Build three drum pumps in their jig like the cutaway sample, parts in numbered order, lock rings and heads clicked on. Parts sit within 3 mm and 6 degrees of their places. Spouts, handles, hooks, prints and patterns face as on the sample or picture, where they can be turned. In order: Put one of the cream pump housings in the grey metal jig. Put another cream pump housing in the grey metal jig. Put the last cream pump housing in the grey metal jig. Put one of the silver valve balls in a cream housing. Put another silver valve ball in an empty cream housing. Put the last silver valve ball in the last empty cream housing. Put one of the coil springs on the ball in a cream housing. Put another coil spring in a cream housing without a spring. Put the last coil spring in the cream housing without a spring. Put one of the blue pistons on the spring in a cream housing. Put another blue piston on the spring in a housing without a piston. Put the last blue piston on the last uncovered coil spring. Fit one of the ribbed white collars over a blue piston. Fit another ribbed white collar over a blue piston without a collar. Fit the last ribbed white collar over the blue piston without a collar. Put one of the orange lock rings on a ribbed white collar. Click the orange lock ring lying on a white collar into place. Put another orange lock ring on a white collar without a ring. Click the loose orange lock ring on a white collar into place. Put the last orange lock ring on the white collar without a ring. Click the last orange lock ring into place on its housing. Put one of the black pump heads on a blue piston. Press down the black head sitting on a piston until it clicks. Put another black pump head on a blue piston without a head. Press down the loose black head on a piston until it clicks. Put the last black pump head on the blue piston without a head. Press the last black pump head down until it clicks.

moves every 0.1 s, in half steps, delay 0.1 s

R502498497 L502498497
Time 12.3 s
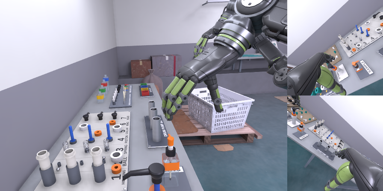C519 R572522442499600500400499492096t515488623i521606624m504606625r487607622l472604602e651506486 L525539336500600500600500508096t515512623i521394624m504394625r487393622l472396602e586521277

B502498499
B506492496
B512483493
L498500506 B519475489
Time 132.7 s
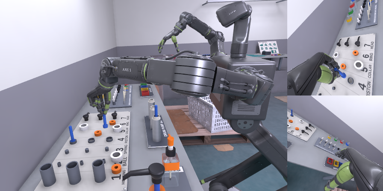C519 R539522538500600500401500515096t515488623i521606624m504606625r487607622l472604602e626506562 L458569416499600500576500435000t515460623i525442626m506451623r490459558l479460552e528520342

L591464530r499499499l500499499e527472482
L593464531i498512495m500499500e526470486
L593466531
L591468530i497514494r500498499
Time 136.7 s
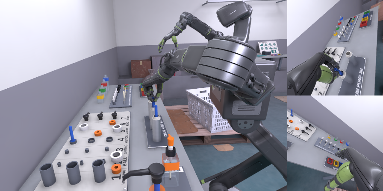C519 R540522538499600500401499515096t515488623i521606624m504606625r487607622l472604602e626506562 L508566432497599512576510436000t515460623i525441626m506451624r490457556l478458551e538515334

Lt500505500i500495499m500494500
Lt500512501i500491499m500482501r500502504l500500503
L499494497t500510501i499492499m500480502r500501503l500501503
L501470498t500506501i499497500m500487501r500502507l501502506e510484499
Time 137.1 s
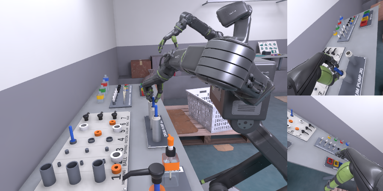C519 R539522538500600500401499515096t515488623i521606624m504606625r487607622l472604602e626506562 L507566432497599511576509436021t515470624i524432625m506436624r490458558l478459553e538515334

L497446498i500502501m501498501r500501504l500501504e514474500
L478438493500498500500t500501500i500503500r500500504l500500503
L456440487498496499500r500500502l500500502
L430454479498492499500m500501500r500500502
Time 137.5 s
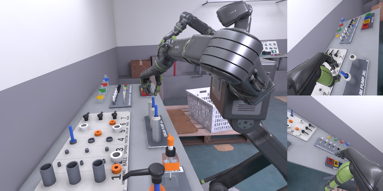C519 R540522538499600500401499515096t515488623i521606624m504606625r487607622l472604602e626506562 L503554430497599511577509437023t515472624i523434625m507434625r490459563l478460557e540511334

L409468475497490498500
L399480471496490499500r500500502l501500501e482498519
L399488471496490499500r500501501e480498523
L399496471496490499500r500501501e476502525
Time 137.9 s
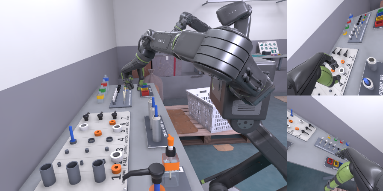C519 R539522538499600500401499515096t515488623i521606624m504606625r487607622l472604602e626506562 L481549425498600508582506443024t515472624i523434625m507434625r490459565l479460559e536510338

L399502471497490501500l500501501e471506529
L399506471497488501500e469508532
L399510471496488499500e467508538
L399516471496490499500
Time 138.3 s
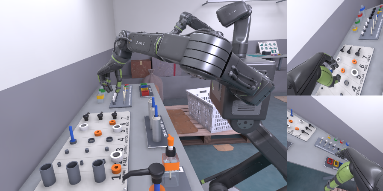C519 R539522538499600500401499515096t515488623i521606624m504606625r487607622l472604602e626506562 L459550419499600505586503449024t515472624i523434625m507434625r490460566l479461560e529512346

L401522472497490501500
L402528473497490501500
L405534473497490501500
L409542475497490501500
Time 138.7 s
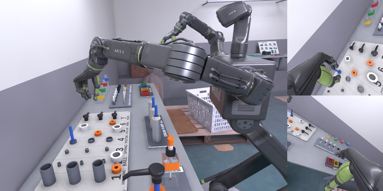C519 R539522538500600500401499515096t515488623i521606624m504606625r487607622l472604602e626506562 L437556413500600503590501455024t515472624i523434625m507434625r490460566l479461560e520518357

L415552476497490501500
L425566479496492502500
L439578483496494502500
L462582489499496502500e481546543
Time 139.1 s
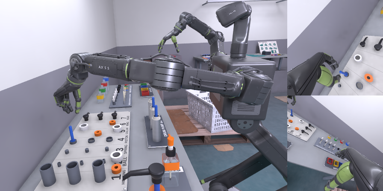C519 R539522538500600500401499515096t515488623i521606624m504606625r487607622l472604602e626506562 L420570409500600500592500461024t515472624i523434625m507434625r490460566l479461560e512529372

L481582492499496502500
L494560494
L501538498
L503516499
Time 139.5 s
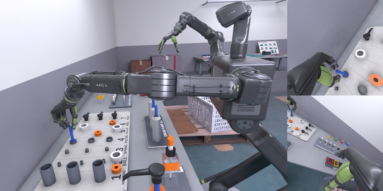C519 R539522538500600500401499515096t515488623i521606624m504606625r487607622l472604602e627506562 L418584408500600500593500462024t515472624i523434625m507434625r490460566l479461560e511535373

hold
hold
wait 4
L504496498
hold
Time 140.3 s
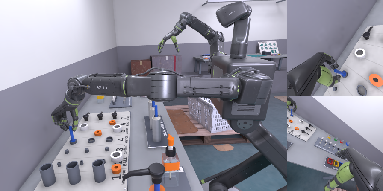C519 R539522538500600500401500515096t515488623i521606624m504606625r487607622l472604602e626506562 L418585408500600500593500462024t515472624i523434625m507434625r490460566l479461560e511536373

L502498497
hold
Lt500496500i500504500m500505500
hold
Lm500505500
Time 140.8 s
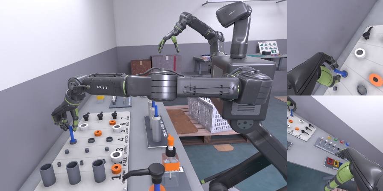C519 R539522538500600500401500515096t515488623i521606624m504606625r487607622l472604602e626506562 L418585408500600500593500462020t515471624i523436625m507436625r490460566l479461560e511536373

Lt500497500i500504500m500505500
Lt500497500i500504500m500505500
Lt500497500i500504500m500505500
Lt500496500i500504500m500506500
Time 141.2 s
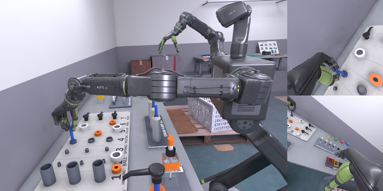C519 R539522538500600500401500515096t515488623i521606624m504606625r487607622l472604602e626506562 L418585408500600500593500462011t515467624i523441625m507442625r490460566l479461560e511536373

Li500504500m500506500
Lt500498500i500504500
Lt500497499i500501500m500502499
Lt501489496i499503498m499504497r500500498l500499498
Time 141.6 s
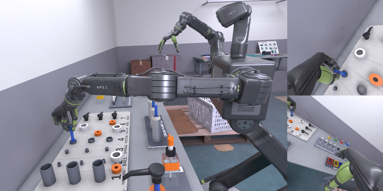C519 R539522538500600500401500515096t515488623i521606624m504606625r487607622l472604602e626506562 L418585408500600500593500462006t515466625i524444626m507447626r490460566l479461560e511536373

Lt501482494i498506497m499507496r500500497l501500497
L503496499t502482493i498508496m499508495l501499497
L503482499t501487495i499508497m500506497r500500497l501499497
L506464499t501491497m500502499r500500497
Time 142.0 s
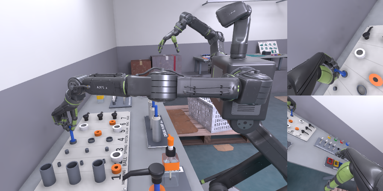C519 R539522538500600500401500515096t515488623i521606624m504606625r487607622l472604602e626506562 L418585408500600500593500462000t516461623i524442625m506450624r490460563l479461557e511535373

L524458511i498510497l500500498
L547458524r500500497l500500498
L568462536t501490497l500500498e525450449
L582462543501502498500t501488496i498510496r500499497l500499498e528444454
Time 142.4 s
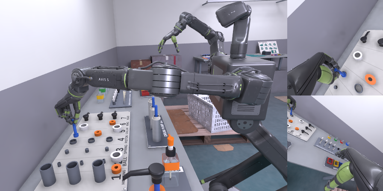C519 R539522538500600500401500515096t515488623i521606624m504606625r487607622l472604602e627506562 L425576412499600500593500462000t515462623i524443626m506451624r490460560l479460554e515526365

L587464546t501486495i498511495m500502499l500499498
L589466550t502485495i497512495m500503499l500499498
L589470550r499499499
L590470549500502500500i497512496l500499499
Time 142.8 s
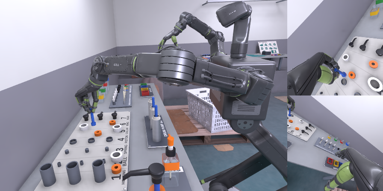C519 R539522538500600500401500515096t515488623i521606624m504606625r487607622l472604602e626506562 L444569423500600500592500462000t515461623i524443625m506451624r490459557l478459552e521516358

L589470547e522460493
L589470547i498514495r500499499e521458502
L589472550e517462507
L591472551e515464510
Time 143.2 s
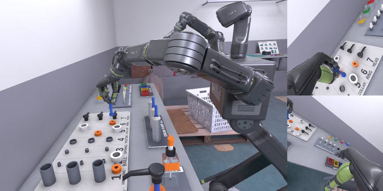C519 R539522538500600500401500515096t515488623i521606624m504606625r487607622l472604602e626506562 L463563433499600500592501461000t515461624i525443626m506451624r490458556l478458551e525508357

L590472549501502498500t503484494i496514495m500504499r500499499e514464514
L590474549e515464520
L587476549e514464526
L589478550500502500500e512464532
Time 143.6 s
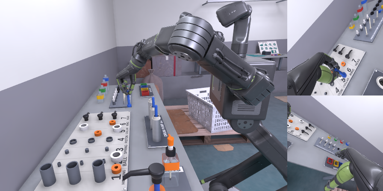C519 R539522538500600500401500515096t515488623i521606624m504606625r487607622l472604602e626506562 L483558444500600500592500460000t515461623i525443626m507451625r490457556l478458551e528500361

L590480549e514464536
L585486545i496515494m499502499e515466539
L569494537
L548500525t503487495i496514494m500501499
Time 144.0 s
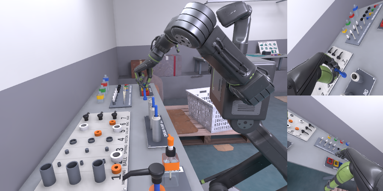C519 R539522538500600500401499515096t515488623i521606624m504606625r487607622l472604602e626506562 L502555455499600500591501459000t515461623i525444626m506451625r490457556l478458551e531492369

L525502512t504489496i496512495m501500500
Lt504490497
Lm500499501
hold
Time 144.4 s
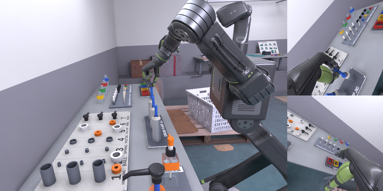C519 R539522538500600500401499515096t515488623i521606624m504606625r487607622l472604602e626506562 L507555457500600500591500459000t515462624i524443626m506452624r490457556l478458551e532492371

hold
hold
hold
L498498499
hold
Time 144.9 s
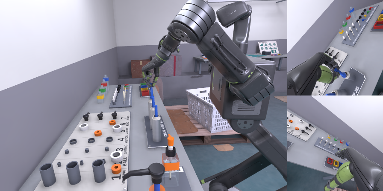C519 R539522538500600500401499515096t515488623i521606624m504606625r487607622l472604602e626506562 L506555458500600500591500459000t515462624i524443626m506452625r490457556l478458551e532492371

hold
hold
L500504493511500502500
L501510488520500506500
L502514489514500504500
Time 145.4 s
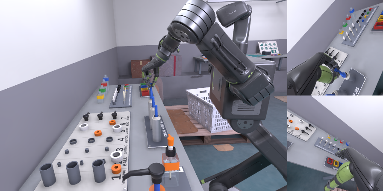C519 R539522538499600500401499515096t515488623i521606624m504606625r487607622l472604602e626506562 L506556457499600505591503459000t515462624i524443626m506452625r490457556l478458551e531493367

L501514496506500502500
L500508500
hold
Lt504488496i497514494m500498501
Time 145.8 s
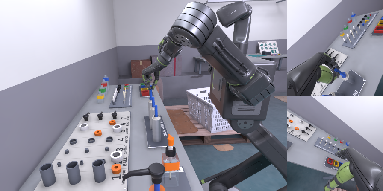C519 R539522538500600500401499515096t515488623i521606624m504606625r487607622l472604602e626506562 L506558457497599510591507460000t515462624i524443626m506452625r490457556l478458551e531494366

Lt504486495i497515494
L501502496t504483494i496516493m500499500
L499516497t504486495i496515494m500498501
L501532498t504488496i497513495
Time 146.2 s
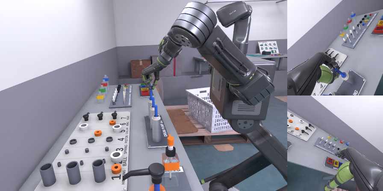C519 R539522538499600500401499515096t515488623i521606624m504606625r487607622l472604602e626506562 L506558457497599510591507460000t515461624i524443626m506451624r490457556l478458551e530495366

L501540498t505487495i498513495e491508511
L499538497t505485494i497516493m501500500
L499526497i496517493
hold
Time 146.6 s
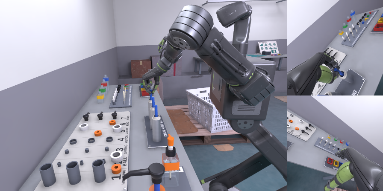C519 R540522538499600500401499515096t515488623i521606624m504606625r487607622l472604602e626506562 L506565457497599510591507459000t515461623i524443626m506451624r490457556l478458551e528497368

Li496515494
hold
hold
Lm500499501
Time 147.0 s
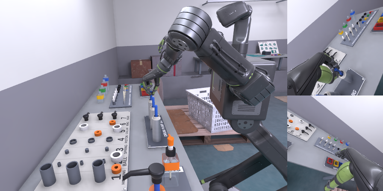C519 R540522538499600500401499515096t515488623i521606624m504606625r487607622l472604602e626506562 L506566457497599510591507459000t515461623i524442626m506452624r490457556l478458551e528497368

hold
hold
hold
hold
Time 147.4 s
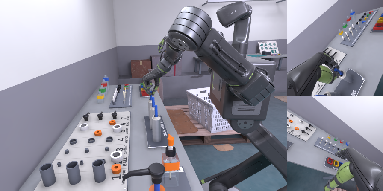C519 R540522538499600500401499515096t515488623i521606624m504606625r487607622l472604602e626506562 L506566457497599510591507459000t515461623i523442626m506452624r490457556l478458551e528497368

hold
hold
hold
hold
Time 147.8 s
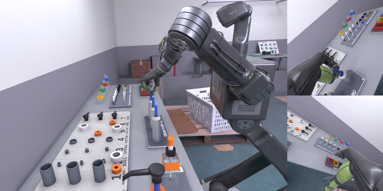C519 R540522538499600500401499515096t515488623i521606624m504606625r487607622l472604602e626506562 L506566457497599510591507459000t515461623i523442626m506452624r490457556l478458551e528497368

hold
Lt504486495i498514494
L499504497t502494498i499506498m500499500
Lt500501500i500499500
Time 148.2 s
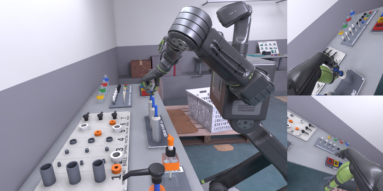C519 R540522538499600500401499515096t515488623i521606624m504606625r487607622l472604602e626506562 L506566457497599510591507459000t515461623i524443626m506452624r490457556l478458551e528497368

L499502497t500503500i499497500m500497500
Lt500505500i500496500m500495500
L499498497t500514500i499489499m500480501r500501502l500501501
L501472498t500525500i499477498m500468500r500502506l501502505
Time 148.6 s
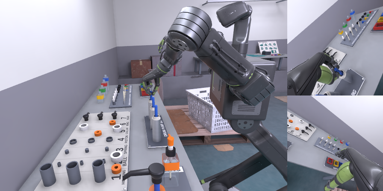C519 R539522538500600500401499515096t515488623i521606624m504606625r487607622l472604602e626506562 L506566457497599510591506460007t515465624i524438626m506449624r490457556l478458551e528497368

L499446494t500521501i499480499m500471500r500501505l500502503
L491444477500502500500i500488500m500484501r500501503l501502505
L481458456498506499500i500498500m500496501r500502504l500500503
L469482428498508499500l500500503e519520429
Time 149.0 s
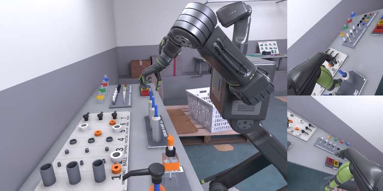C519 R539522538499600500401499515096t515488623i521606624m504606625r487607622l472604602e626506562 L505557454497600509591506458055t515487624i523418625m506418625r490459561l478461556e532496361

L459504407497510501500l500500502e521534415
L456520401496510499500r500500502l501501502
L456530401496510499500l501500501
L456536403496510499500r500499501l501500501
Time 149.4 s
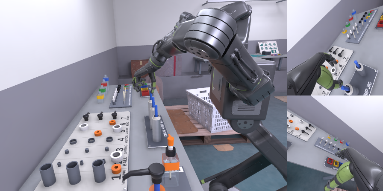C519 R539522538499600500401499515096t515488623i521606624m504606625r487607622l472604602e626506562 L496558434498600507588505452055t515488625i523419625m506418625r490461565l479461559e536506342

L459538407496510499500r500499501l500500501e527554434
L459540407496510499500e530552441
L459542407497510501500e529550450
L459546410497510498500
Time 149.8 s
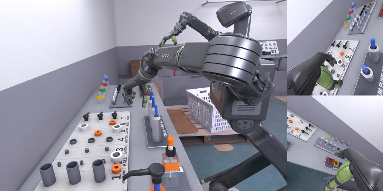C519 R539522538499600500401499515096t515488623i521606624m504606625r487607622l472604602e626506562 L486567414499600505584503445055t515488625i523419625m506418625r490460566l479461560e542518328

L459546410496508499500
L461550411497508501500
L461552414497510501500
L464556418496510499500
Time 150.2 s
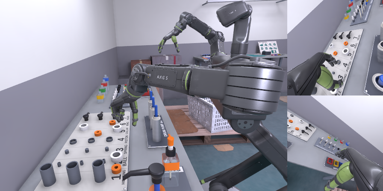C519 R539522538500600500401499515096t515488623i521606624m504606625r487607622l472604602e626506562 L477578394500600503580502440055t515488625i523419625m506418625r490460566l479461560e547528321

L465560423496508499500
L474556442497506501500e503518495
L484546463
L492522483499502502500
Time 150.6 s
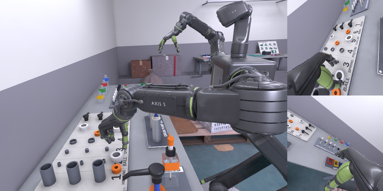C519 R539522538500600501401499515096t515488623i521606624m504606625r487607622l472604602e626506562 L470591380500600500577500436055t515488625i523419625m506418625r490460566l479461560e548533320

L498506496
hold
hold
hold
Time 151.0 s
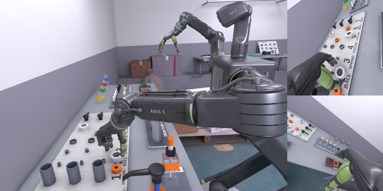C519 R539522538500600500401499515096t515488623i521606624m504606625r487607622l472604602e626506562 L469593378500600500576500435055t515488625i523419625m506418625r490460566l479461560e548533320

hold
L502498501
hold
L502498501
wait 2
L500518500
L500534500
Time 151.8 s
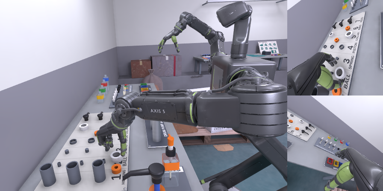C519 R539522538500600500401499515096t515488623i521606624m504606625r487607622l472604602e626506562 L469593379500600500576500435055t515488625i523419625m506418625r490460566l479461560e548533320

L500534500
L502522501
L502510501
hold
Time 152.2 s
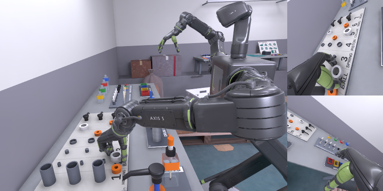C519 R539522538500600500401499515096t515488623i521606624m504606625r487607622l472604602e626506562 L469599379500600500576500435055t515488625i523419625m506418625r490460566l479461560e547535320

L500498500
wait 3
Lt500495500i501505501m500505500
hold
L503498499t500495500i500505500m500505500
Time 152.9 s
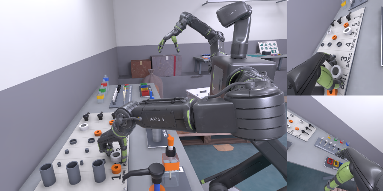C519 R539522538500600500401499515096t515488623i521606624m504606625r487607622l472604602e626506562 L469599379500600500576500435050t515486625i524421626m506421625r490460566l479461560e547535320

Lt500496500i500506500m500505500
Lt500496500i500506500m500505500
Lt500496500i500505500m500505500
Lt499500500i500506500m500505500
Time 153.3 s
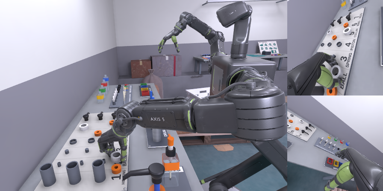C519 R539522538500600500401499515096t515488623i521606624m504606625r487607622l472604602e626506562 L469599379500600500576500435040t515482625i524427626m506427625r490460566l479461560e547535320

Lt500497499i500502499m500501499
Lt500492499i499504499m500502499r500500498l500500498
Lt501486498i499504499m500503499r500500497l501500497
L503486502i499505499m500504499
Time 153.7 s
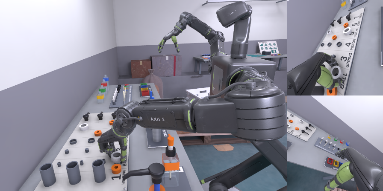C519 R539522538500600500401499515096t515488623i521606624m504606625r487607622l472604602e626506562 L469599379500600500576500435038t515481624i524429625m506428625r490460565l478461559e547535320

L510462507t501487498i499507499m500506499r500500497l501499497
L520436516r500500497
L537416527l500500498e519476493
L546408536m500506498r500500497l500500498
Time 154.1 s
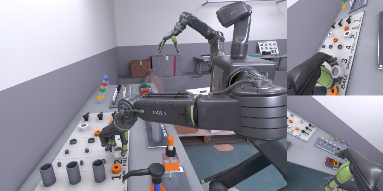C519 R539522538500600501401500515096t515488623i521606624m504606625r487607622l472604602e626506562 L472590381500600500576500435037t515480625i524429626m506428626r490460561l479460555e550532318

L551408539
L553410540r500499497l500499498
L554412541
L556416542
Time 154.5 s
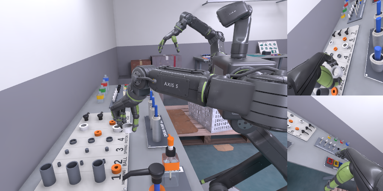C519 R539522538500600500401499515096t515488623i521606624m504606625r487607622l472604602e626506562 L484570390499600500576500435037t515480625i524429626m506428625r490460558l479460553e554528318

L558418543t502487498r500499498l500499498e504462508
L563424550
L566434552
L563462547r499498499
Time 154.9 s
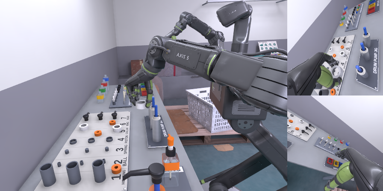C519 R539522538500600500401499515096t515488623i521606624m504606625r487607622l472604602e626506562 L498553400500600500576500435037t516481625i524429626m506428625r490459556l478459551e554519320

L553498540
L535540526
L517578514e499516494
L507590504
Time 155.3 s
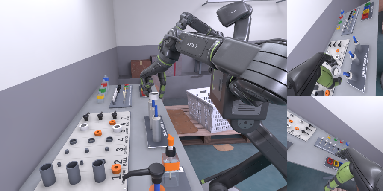C519 R540522538499600500401499515096t515488623i521606624m504606625r487607622l472604602e626506562 L508556407500600500576500435037t516481625i524429626m506429625r490457556l478458551e554519320

L503576499
L501548498
L500518500
L500502500
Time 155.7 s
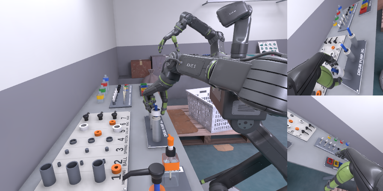C519 R539522538499600500401499515096t515488623i521606624m504606625r487607622l472604602e626506562 L508570407500600500576500435037t516481625i524429626m506429625r490457556l478458551e553523319

hold
Lt500487498
hold
hold
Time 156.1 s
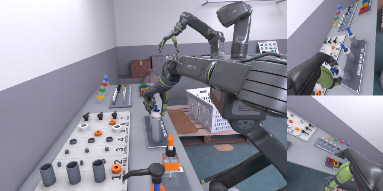C519 R539522538499600500401499515096t515488623i521606624m504606625r487607622l472604602e626506562 L508570407500600500576500435037t515481625i524429626m506428625r490457556l478458551e553523319

L497500498
hold
hold
hold
L501502503
